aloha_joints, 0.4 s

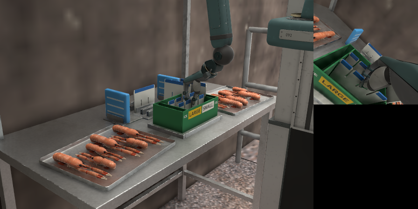R joints 92 65 126 -52 -1, 62 -416 102, -1 -6 -100, -1 -100 6, 1, tips 14 39 125, 24 54 125, 7 54 126. Torso joints 916. Base. Camera 1139 326 522, -72 -62 -32, -65 76 0
[1.601, 1.139, 2.202, -0.904, -0.020, 0.01, 0.014, 0.039, 0.125, 0.024, 0.054, 0.125, 0.007, 0.054, 0.126, 0.916, 0.000, 0.000, 0.000]

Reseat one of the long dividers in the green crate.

[1.601, 1.141, 2.201, -0.904, -0.019, 0.16, 0.015, 0.031, 0.124, 0.024, 0.062, 0.125, 0.007, 0.061, 0.125, 0.916, 0.000, 0.000, 0.001]
